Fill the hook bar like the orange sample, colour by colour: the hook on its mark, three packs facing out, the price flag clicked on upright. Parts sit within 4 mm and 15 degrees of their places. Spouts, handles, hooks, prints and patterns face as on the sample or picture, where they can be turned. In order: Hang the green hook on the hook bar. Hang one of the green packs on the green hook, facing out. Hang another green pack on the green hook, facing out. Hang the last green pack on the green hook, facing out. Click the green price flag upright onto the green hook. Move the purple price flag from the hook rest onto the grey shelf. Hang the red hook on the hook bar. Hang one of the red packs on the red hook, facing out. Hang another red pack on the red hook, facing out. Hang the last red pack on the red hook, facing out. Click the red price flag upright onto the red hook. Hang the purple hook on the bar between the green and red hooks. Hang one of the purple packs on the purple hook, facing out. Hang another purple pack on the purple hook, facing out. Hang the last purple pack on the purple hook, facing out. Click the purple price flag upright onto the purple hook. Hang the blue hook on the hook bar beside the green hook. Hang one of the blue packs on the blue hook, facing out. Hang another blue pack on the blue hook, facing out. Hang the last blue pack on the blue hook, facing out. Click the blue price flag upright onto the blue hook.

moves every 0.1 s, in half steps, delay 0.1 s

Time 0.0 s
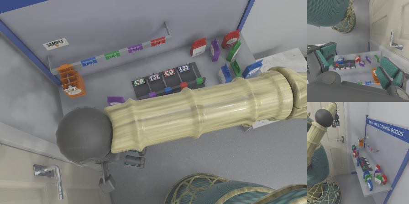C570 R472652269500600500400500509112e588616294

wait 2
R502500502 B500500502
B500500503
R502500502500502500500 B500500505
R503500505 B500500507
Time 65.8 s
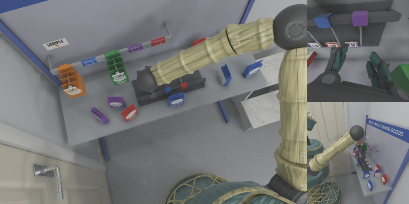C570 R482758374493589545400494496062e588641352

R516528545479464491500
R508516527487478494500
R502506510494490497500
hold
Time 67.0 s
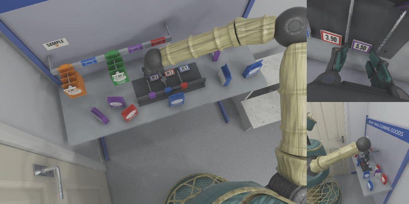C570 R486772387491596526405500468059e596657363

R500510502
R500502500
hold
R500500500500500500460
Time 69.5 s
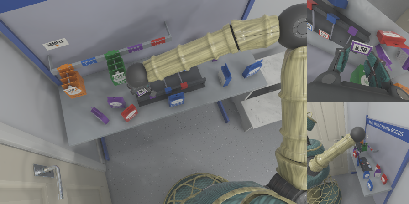C570 R471743353490596526417506445048e587641351

R413474420500482498500
R406482425498484500500
R399492432498486502500e409508470
R396502440499488504500e405514470
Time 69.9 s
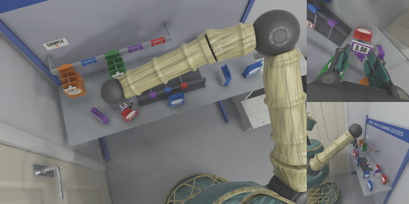C570 R452737335489596524425508434048e569639345

R393514448499488504500e405526474
R391526455497490504500e405538474
R392542464497492506500e407548476
R397556472497494508500
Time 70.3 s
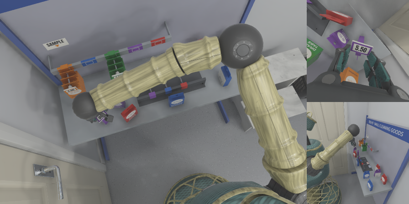C570 R428739323486597522431506428048e547645339

R405572484
R418586496499498506500
R434596506499498506500
R451594515499498506500e454564499
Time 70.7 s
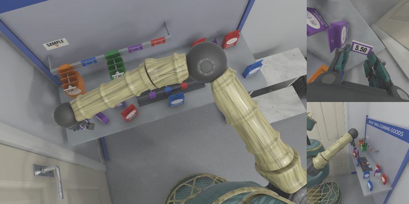C570 R407754319482597519433503426048e529659335

R469576520e470548500
R482552515
R495528509
R499508504
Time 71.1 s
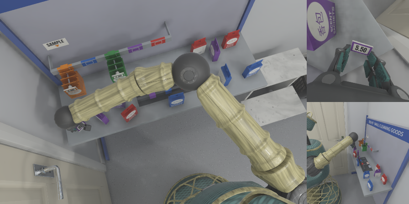C570 R399771321480596518434500425048e521671335

hold
hold
R500500502
hold
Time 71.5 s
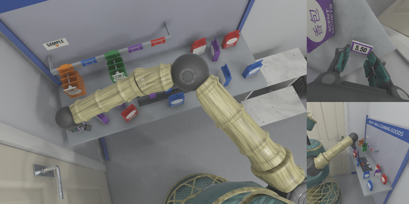C570 R399772322480596519434500425048e520671335

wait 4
R502500500
hold
hold
hold
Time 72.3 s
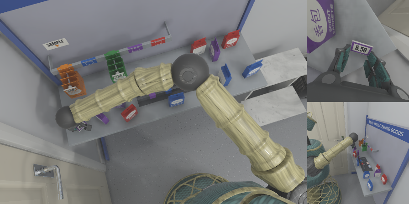C570 R399772322480596519434500425048e521672335

R500502500
R500506498500498502500
R500510498
R500510500500498502500
R500512500
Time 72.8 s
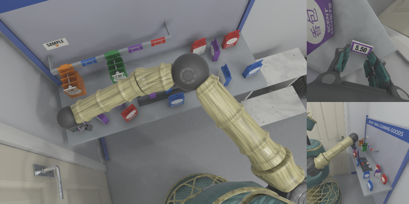C570 R399774322478596518434500425048e521672335

R502512500
R500512498
R500510498
R500508500
